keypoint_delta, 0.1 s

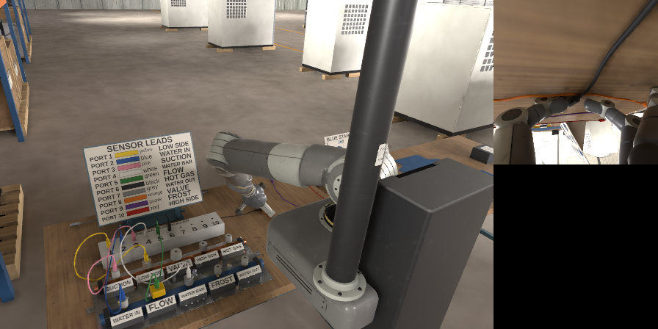R 111 888 1317, 43 78 45, -59 -13 79, 26, tips 0 -25 157, 30 125 157, 0 24 160, -30 125 157. Base. Camera 898, 1 45 89, 100 -3 0

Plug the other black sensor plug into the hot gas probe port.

R500502500497499504502500497t500502501i500499501m500498500r500500500 B500500500
